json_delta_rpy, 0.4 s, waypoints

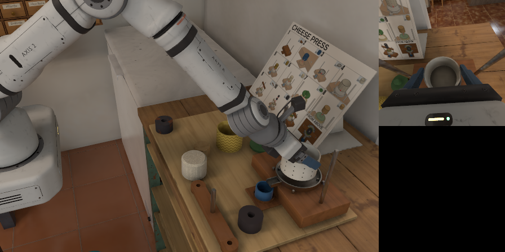R 750 -258 137, 75 3 -66, 3 -100 -1, 89. Camera 274 -793 694, 26 77 -58, 95 -33 -1

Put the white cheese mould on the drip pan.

{"arm": {"position": {"x": 0.8, "y": 1.7, "z": -0.3}, "rotation": {"roll": 0.0, "pitch": -0.1, "yaw": 0.0}, "grip": 0.72}}
